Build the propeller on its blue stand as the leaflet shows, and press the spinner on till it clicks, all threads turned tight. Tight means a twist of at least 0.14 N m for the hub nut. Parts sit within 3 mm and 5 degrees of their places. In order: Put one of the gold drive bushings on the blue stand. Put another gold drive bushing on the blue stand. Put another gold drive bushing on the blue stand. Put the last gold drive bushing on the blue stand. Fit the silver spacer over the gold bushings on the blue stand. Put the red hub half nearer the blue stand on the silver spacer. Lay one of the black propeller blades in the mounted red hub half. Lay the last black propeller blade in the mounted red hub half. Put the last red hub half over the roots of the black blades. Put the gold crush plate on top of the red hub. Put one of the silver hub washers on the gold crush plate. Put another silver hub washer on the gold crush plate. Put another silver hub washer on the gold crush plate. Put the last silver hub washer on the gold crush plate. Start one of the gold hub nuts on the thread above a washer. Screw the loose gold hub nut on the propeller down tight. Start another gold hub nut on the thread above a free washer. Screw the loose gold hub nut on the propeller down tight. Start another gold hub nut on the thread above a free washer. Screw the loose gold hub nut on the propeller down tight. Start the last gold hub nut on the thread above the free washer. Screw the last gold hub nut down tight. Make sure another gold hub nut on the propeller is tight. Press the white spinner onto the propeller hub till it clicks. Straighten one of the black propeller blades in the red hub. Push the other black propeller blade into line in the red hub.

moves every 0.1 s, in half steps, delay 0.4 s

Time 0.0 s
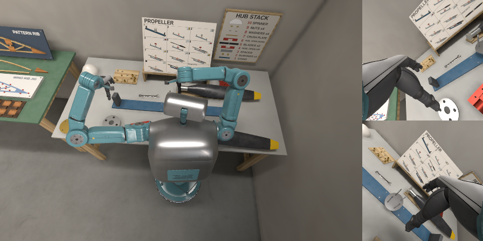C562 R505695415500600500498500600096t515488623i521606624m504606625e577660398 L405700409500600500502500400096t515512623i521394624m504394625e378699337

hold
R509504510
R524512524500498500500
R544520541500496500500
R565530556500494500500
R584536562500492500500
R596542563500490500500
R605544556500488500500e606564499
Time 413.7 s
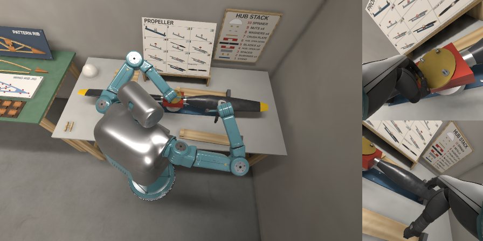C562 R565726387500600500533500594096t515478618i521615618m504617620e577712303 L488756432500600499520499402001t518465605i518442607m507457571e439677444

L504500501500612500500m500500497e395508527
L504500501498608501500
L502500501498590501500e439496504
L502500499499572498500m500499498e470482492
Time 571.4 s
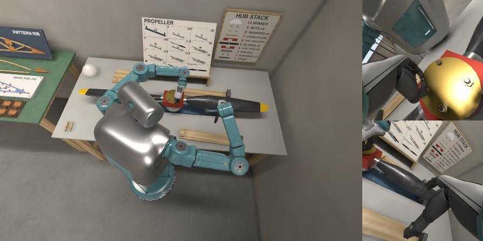C562 R566726387500600500533500594096t515478618i521615618m504617620e577713303 L504757430501600499535500594001t518466606i519444607m507455563e446705447

hold
hold
L498500499502498501500t501495498i500504498
L498500499502496501500t500500501i500501500
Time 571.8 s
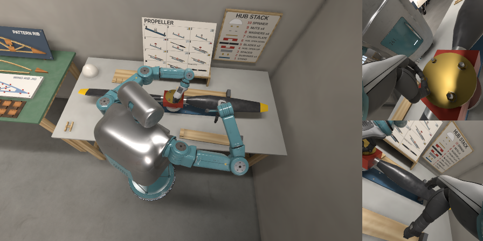C562 R565726387500600500533500594096t515478618i521615618m504617620e577713303 L504757430501600499556501583001t518466606i519444607m507455563e452705443

L500500500502494501500t500501500i500499500
L500502500502490501500t500502500i500498500
L500502500502484501500t500502499i500498499
L498500501502476499500t500503500i500497500e484494515
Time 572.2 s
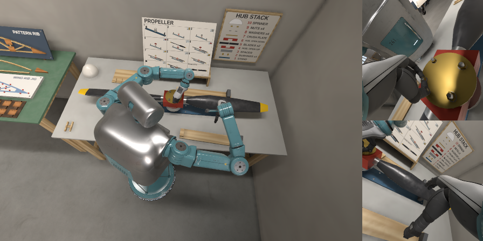C562 R565726387500600500533500594096t515478618i521615618m504617620e577713303 L504757430501600499556500583001t518466606i519444607m507455563e451705443

L499500502500456500500t500503500i500497500
L499500502500434500500t500502500
L501500504500410500500t500500499i500498500m500501503e422496547
L501500504500390500500t500498500i499498500m500501507
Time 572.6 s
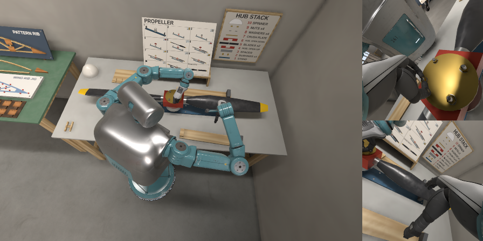C562 R565726387500600500533500594096t515478618i521615618m504617620e577713303 L504757429500600500550500587005t518468607i519442608m507455563e450705444

L499500504500382500500m500502507e394482544
L499498502499384498500m500500506
L501498502499394498500m500500504e418452519
L501498502499406498500m499499503e445430504
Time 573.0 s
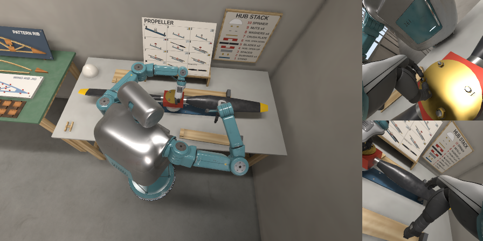C562 R565726387500600500533500594096t515478618i521615618m504617620e577713303 L504757430500600501505499600009t518471606i519439607m507456563e439705451

L499500502499418498500
Re501500502 L498500501499428498500m500500501e489420485
L498500501498436499500e501432481
L498500499498440501500m500500501e503466489
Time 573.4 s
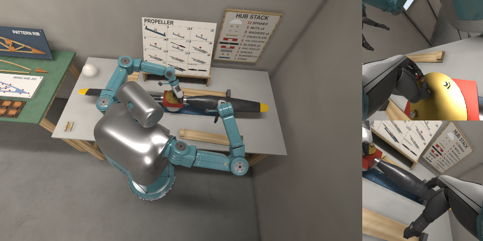C562 R565726387500600500533500594096t515478618i521615618m504617620e577713303 L504757430499600501435498576007t518469607i518437607m507457571e419698458

L498500499501438502500e499510504
Re499496498 L498500501500426500500e504550513
L501500504499412498500e517562514
L501500504502400499500
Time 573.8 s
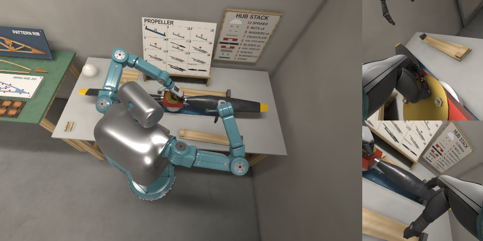C562 R565726387500600500533500594096t515478618i521615618m504617620e577713303 L504757431499600501404499528008t518469607i518437608m506457573e416682455

L500500500502388499500
L499500498502382499500e596494467
L498500499500380500500
L498500499501380502500e598498450
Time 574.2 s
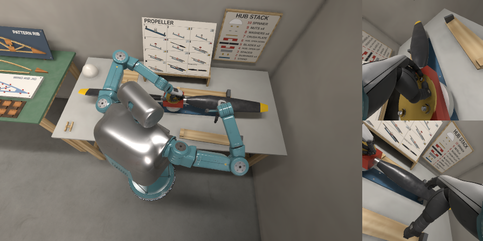C562 R565726387500600500533500594096t515478618i521615618m504617620e577712303 L503757431499600499405499469007t518469607i518437608m506457574e417689457

L497500497501380502500e590502446
L499498496501396504500e572490447
L499500496501420504500e551484455
L499500498501450502500
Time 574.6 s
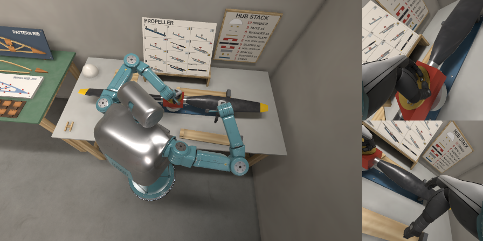C562 R565726387500600500533500594096t515478618i521615618m504617620e577712303 L503757431501600499461499408007t518469607i518437607m506457574e436691451

L499500498500480500500
L498500501500496500500
hold
L499500498
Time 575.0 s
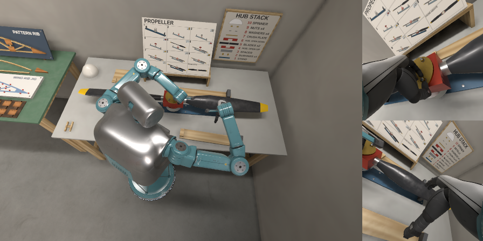C562 R565726387500600500533500594096t515478618i521615618m504617620e577712303 L503757430500600499534500406007t518469607i518437608m506457574e451689441

Lt500495500i500505501
L502500499
Li501505500
L500500500500502500500t500502499i500501499
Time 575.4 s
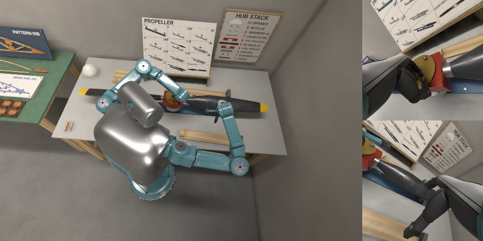C562 R565726387500600500533500594096t515478618i521615618m504617620e577712303 L502757430500600499543499410007t518469607i518437608m506457574e452689440

L500500500500506500500t500499498i500504497m500500499e497508505
L500500500500508500500t501495497i501507496m500500497e496514507
L500500500500512500500t501492496i502509495e494510508
L500500500500518500500m500500497
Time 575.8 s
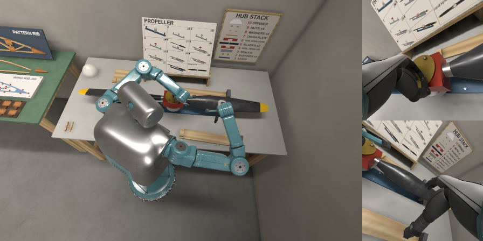C562 R565726387500600500533500594096t515478618i521615618m504617620e577712303 L502757430500600500543500410002t518466607i518441609m506457574e452689439

L502498499500536500500t501492496i502509496m500500497
L502498501500558500500m500500497
L501500502500582500500m500500497
L502500501500602500500m500500497e431478540
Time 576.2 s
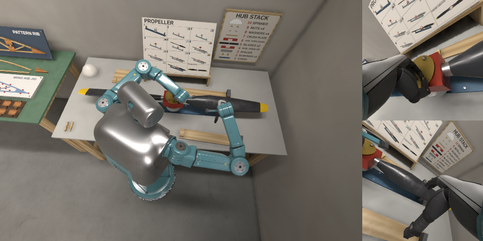C562 R565726387500600500533500594096t515478618i521615618m504617620e577712303 L502757430500600500537500407001t518465606i518442607m506456572e451691441

L504500501500614500500
L504500501500618500500m500500497e404492543
L504500499498618501500
L504500499498616501500e411504529
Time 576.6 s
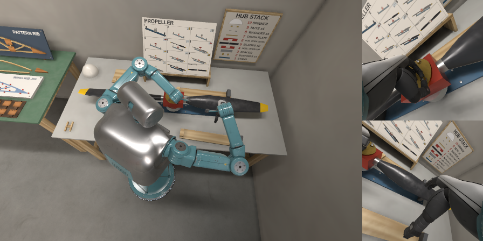C562 R565726387500600500533500594096t515478618i521615618m504617620e577712303 L502757431499600500497500400001t518465606i519443608m506456568e444689445

L504500499499604498500m500499498
L503500497499586498500
L501500498498574501500
L503500497498572501500
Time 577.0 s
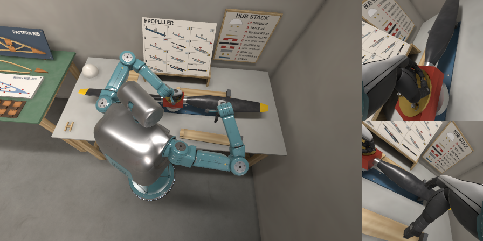C562 R565725387500600500533500594096t515478618i521615618m504617620e577712303 L503757431499600500422500438001t518465606i520443608m506456565e425687454

L503500497499570498500
L503500497501568498500e508534506
L503500495502568499500
L501500496501578502500
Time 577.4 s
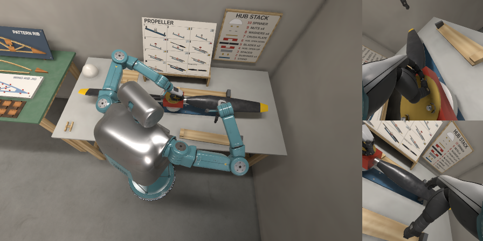C562 R565726387500600500533500594096t515478618i521615618m504617620e577712303 L503757431500600501400500493001t518466606i520443608m506455563e414688457

L501500496501592502500e553554495
L501500496501604502500
L500502494501614502500
L498502494501620502500e606518457
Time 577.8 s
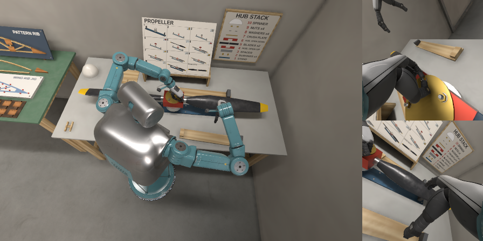C562 R565726387500600500533500594096t515478618i521615618m504617620e577713303 L504757431501600501413500549001t518466606i520443607m506455563e415695458

L498502494501620502500
L498500494501612502500
L497500497501590502500e572494449
L497500497502560501500
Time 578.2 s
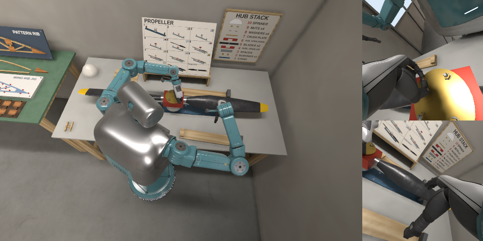C562 R565726387500600500533500594096t515478618i521615618m504617620e577712303 L504757430501600500469500595001t518466606i520443608m506455563e429705455

L498500499504530501500
hold
hold
L499500498502498501500t500492496i500506496
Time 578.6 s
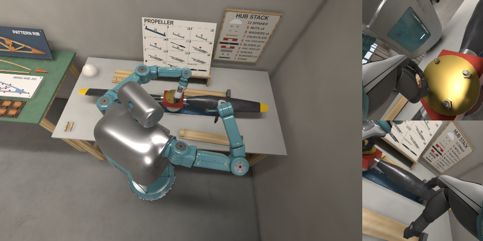C562 R565726387500600500533500594096t515478618i521615618m504617620e577712303 L504757430501600498545501589001t519466606i520443607m506455563e449706445

L499500498501496502500t500497499i500503499
L499500498501494502500t500501500i501500500
L499500498501490502500i500499500
L500502500502484499500t500502500i500498500
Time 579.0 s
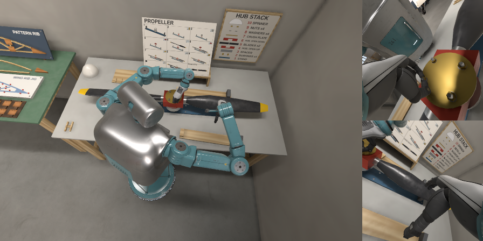C562 R565726387500600500533500594096t515478618i521615618m504617620e577712303 L504757430501600499556500583001t519466606i520443607m506455563e452705442

L498502501502476499500t500502500i500498499
L498500501500456500500t500504501i500497500
L501500502500434500500t500503500e446500537
L501502504500408500500t500503499
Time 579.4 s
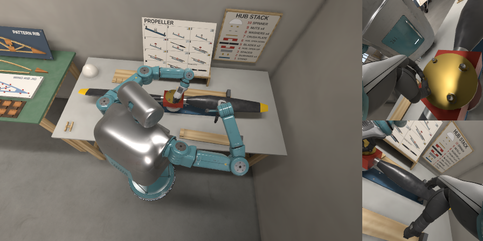C562 R565726387500600500533500594096t515478618i521615618m504617620e577712303 L504757429500600499552501585003t519467606i520442608m506455563e451705443

L499500504500390500500t500501499e400492551
L499500504500382500500t500498500i500498500m500501503
L499500504499382498500i499498500m500501505e397466533
L501498502499396498500t499498500m500500506
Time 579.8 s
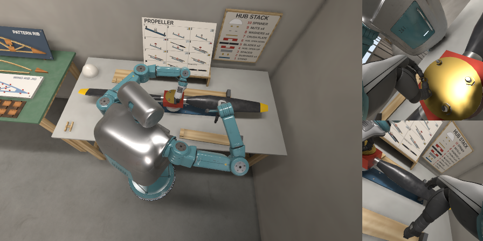C562 R566726387500600500533500594096t515478618i521615618m504617620e577712303 L504757429501600500530500595007t519470607i519440607m506455563e444706448

L499498502498410499500t499499500m500500506e445438506
L499500502499418498500m500500505
L498498501499428498500
L498498501499436498500m500500502
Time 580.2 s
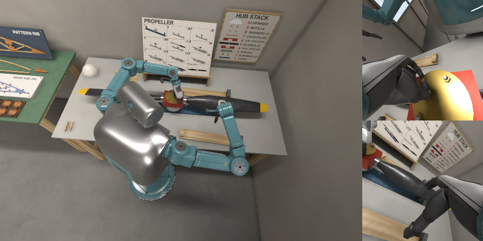C562 R565726387500600500533500594096t515478618i521615618m504617620e577712303 L504757430499600501443499582008t519470606i519438607m506456565e423702457

L498500501498438501500m500500502e502454487
L498502499498434501500e502504501
L498502501500424500500e504552513
L501500504501412498500m500500501
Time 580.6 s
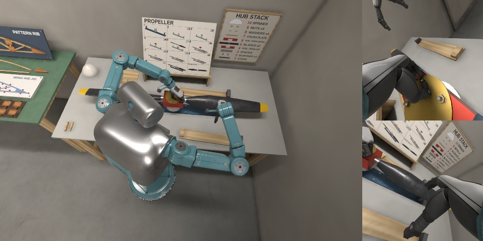C562 R565726387500600500533500594096t515478618i521615618m504617620e577712303 L504757431500600501408499539007t518469606i518437607m506456571e415687457

L501498504502400499500i499499501
L500498500500388500500
L498500499500382500500
L498500499500380500500e602506457
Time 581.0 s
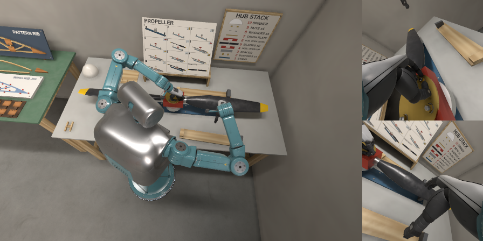C562 R565726387500600500533500594096t515478618i521615618m504617620e577713303 L503757430499600500400499493007t518469606i518437607m506457573e416687456

L498500499501380502500e599496447
L499500496501380504500
L499502496501396504500e572500449
L499502496501420502500
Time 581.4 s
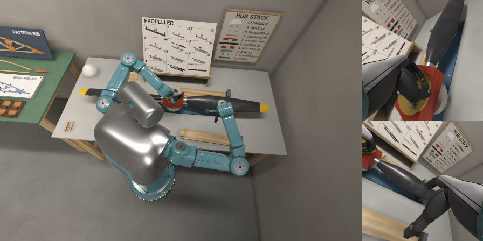C562 R565726387500600500533500594096t515478618i521615618m504617620e577713303 L503757431500600499442500419008t518469606i518437608m506457574e431689453

L497500497502450501500
L497500497501480502500
L500500500
L500500500500500500500
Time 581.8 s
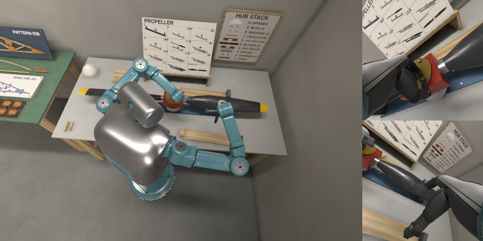C562 R565726387500600500533500594096t515478618i521615618m504617620e577712303 L503757430500600499514499401008t518469606i518436608m506457574e449690442

hold
Li500501499
Lt500495500i501505500
L502500501
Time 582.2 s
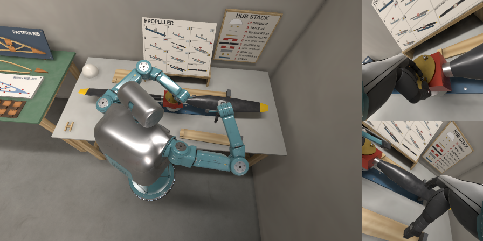C562 R565726387500600500533500594096t515478618i521615618m504617620e577712303 L502757430500600500543500410008t518469606i518436608m506457574e452691440

L502500501498502501500i501505500
Lt500503500e499492498
L500500500500504500500t500500499i500504498m500500499e499484496
L500500500500508500500t501495497i501507496m500500497e495478497
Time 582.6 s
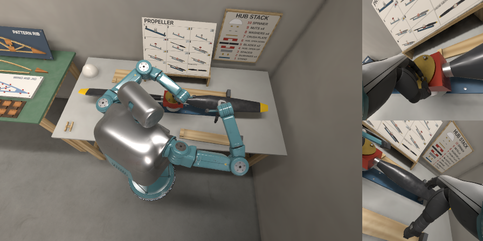C562 R565726387500600500533500594096t515478618i521615618m504617620e577712303 L502757430500600500543500410004t518467606i518439608m506457574e452691440

L499500498500514500500t501491496i502509495
L500500500500520500500m500500497
L502500499499536498500t500493497i501510495m500500497
L502500499499556498500m500500497
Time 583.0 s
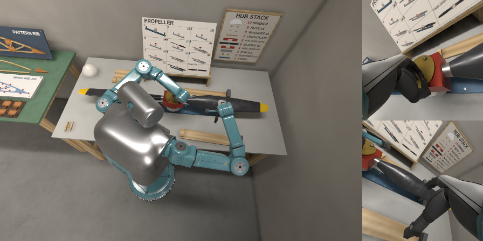C562 R565726387500600500533500594096t515478618i521615618m504617620e577712303 L503757430500600500541500409003t518467606i518441608m506457574e452689439

L502500501500582500500i501508496m500500497
L502500501500604500500t501494497m500500497
L502500501500616500500t501493497m500500497
L502502501500618500500e405500545
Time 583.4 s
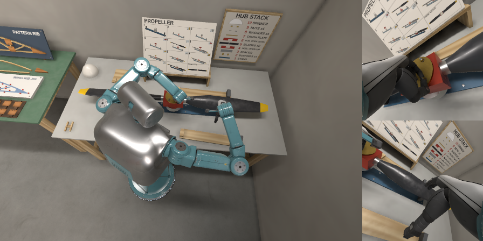C562 R565726387500600500533500594096t515478618i521615618m504617620e577712303 L503757431500600500520500402000t518463605i519444607m506456570e450687441

L504502499500616500500m500500497
L504502499498614501500
L502502499498604501500e435502520
L502502499500586500500m500499499
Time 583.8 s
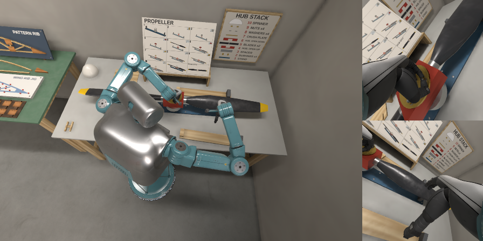C562 R565726387500600500533500594096t515478618i521615618m504617620e577712303 L503757431500600500446500416000t517465605i519443607m507456566e436684449

L501502498500574500500
L502502499500568500500
L504502499500566500500
L503502497500566500500e505540509
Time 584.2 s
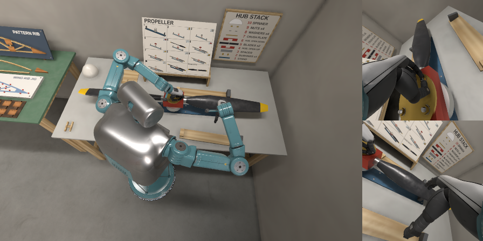C562 R565726387500600500533500594096t515478618i521615618m504617620e577712303 L503757431499600500402499480001t517465606i518443607m507456563e418685456

L503502497498566501500
L501502498500574500500
L501502498501588502500e543556497
L503502497501602502500
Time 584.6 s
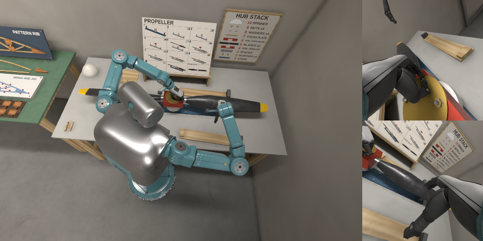C562 R565726387500600500533500594096t515478618i521615618m504617620e577712303 L504757431500600501403499524001t518466606i519443607m507455563e415687457

L501502496501612502500
L501502496501618502500e607524461
L501502496501620502500
L499502496501616502500e605502441
